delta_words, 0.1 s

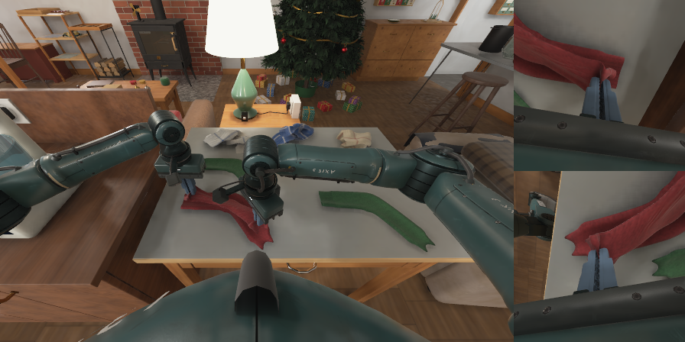R 7 428 254, 0 100 0, -54 1 84, 3. L -193 429 351, 0 100 0, -100 0 3, 3. Base. Head 0 45. Camera 1242, 0 71 71, 100 0 0

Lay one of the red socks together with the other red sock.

R down 11 near 4 open 1 L left 3 down 11 near 3 open 1 B500500500
